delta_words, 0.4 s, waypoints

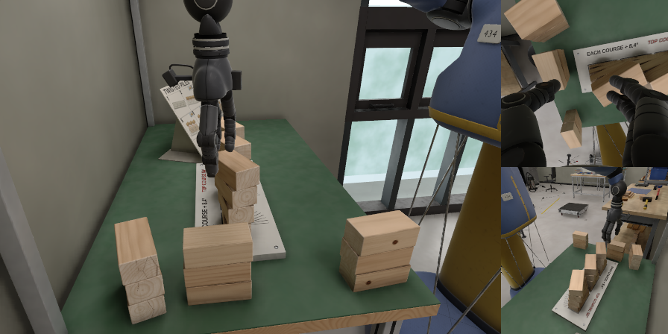R -64 236 560, 1 100 1, 10 -1 100, 85, tips 0 -55 177, 15 53 178, -15 53 178. Base. Camera 486, 0 43 90, 100 0 0

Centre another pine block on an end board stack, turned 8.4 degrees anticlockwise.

R right 3 down 32 near 81 tipnear 1 ccw 11 open 1t500500500i500500500m500500500
